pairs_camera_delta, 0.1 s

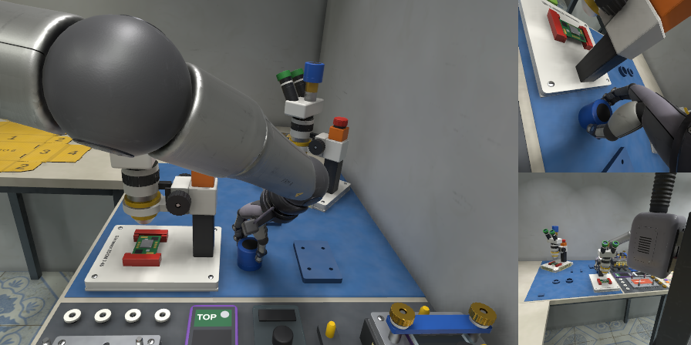R -15 136 607, -7 91 41, -56 -38 74, 39, tips 12 14 104, 20 65 105, 6 66 105, -8 34 50. Base. Camera 413, 7 -91 -42

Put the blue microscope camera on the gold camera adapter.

position x=-5 y=-20 z=-30 rotation rx=+0.1 ry=-1.4 rz=-0.6 grip=-15 thumb thumb_x=+1 thumb_y=+16 thumb_z=-3 index index_x=-1 index_y=-9 index_z=-1 middle middle_x=+0 middle_y=-7 middle_z=-2 ring ring_x=+0 ring_y=+0 ring_z=-1 | base forward=+0 left=+0 turn_left=+0.0
